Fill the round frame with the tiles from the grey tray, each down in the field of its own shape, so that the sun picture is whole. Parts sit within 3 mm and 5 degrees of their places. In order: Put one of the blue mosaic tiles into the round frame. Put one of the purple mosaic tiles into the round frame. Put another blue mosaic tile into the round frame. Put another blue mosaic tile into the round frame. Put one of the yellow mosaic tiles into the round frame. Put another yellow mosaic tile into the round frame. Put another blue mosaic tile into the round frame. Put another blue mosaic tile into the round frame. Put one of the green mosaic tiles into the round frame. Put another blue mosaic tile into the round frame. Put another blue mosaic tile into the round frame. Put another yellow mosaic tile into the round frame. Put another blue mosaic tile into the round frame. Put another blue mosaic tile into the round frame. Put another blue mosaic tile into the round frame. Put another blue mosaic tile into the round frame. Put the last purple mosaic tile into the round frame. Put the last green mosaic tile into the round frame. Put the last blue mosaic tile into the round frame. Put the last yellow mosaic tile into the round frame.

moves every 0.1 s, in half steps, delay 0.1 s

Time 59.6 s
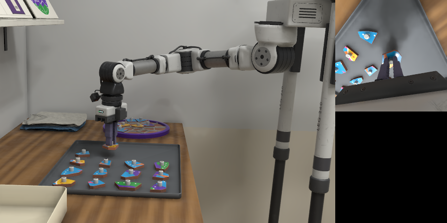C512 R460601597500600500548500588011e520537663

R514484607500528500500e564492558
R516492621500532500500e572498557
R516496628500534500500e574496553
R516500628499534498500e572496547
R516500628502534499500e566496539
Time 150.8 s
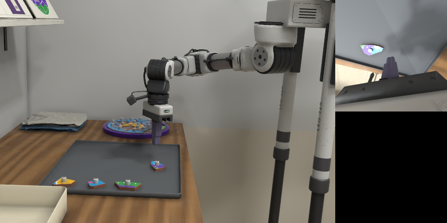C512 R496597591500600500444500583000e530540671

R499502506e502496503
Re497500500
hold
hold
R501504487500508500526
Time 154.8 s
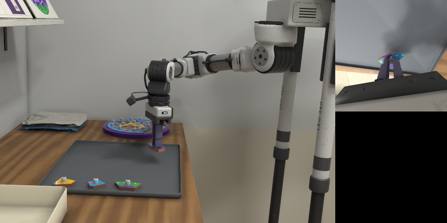C512 R497598591500600500451500587012e536539676

R491500638502414499500
R491500638500412500500e604466552
R491500638500412500500e600466542
R491500638501412502500e588472529
R492500635501414502500e581480522
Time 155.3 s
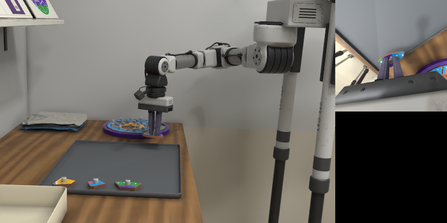C512 R494597623501600499407501537012e558533687

R490502636501414502500e569482515
R491504633502416499500e557482512
R492504615502426499500e542484507
R495504591501440502500
R496506561501458502500
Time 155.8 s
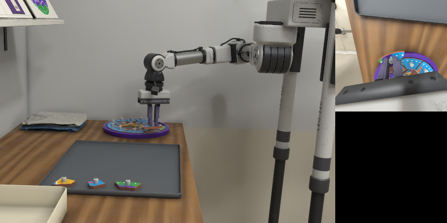C512 R492598656501600499406501466012e574528691

R497504538500474500500
R497502517
R499500506
hold
hold
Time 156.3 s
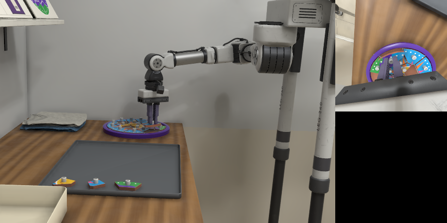C512 R492599666501600500415500447012e577528691

hold
R500514500
R501528502
R500530500
R500524500
R500518500
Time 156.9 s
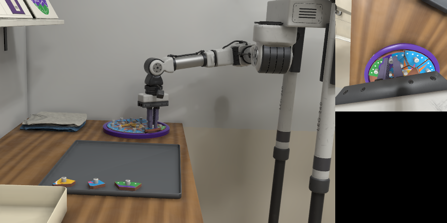C512 R492604666501600499415500447012e577531691

R501514502
R500508500
R500504500
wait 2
R500502500501500502514
hold
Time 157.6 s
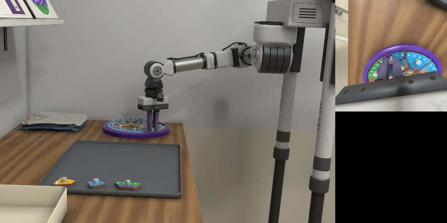C512 R492606666501600500415501447012e577533691

hold
hold
hold
hold
hold
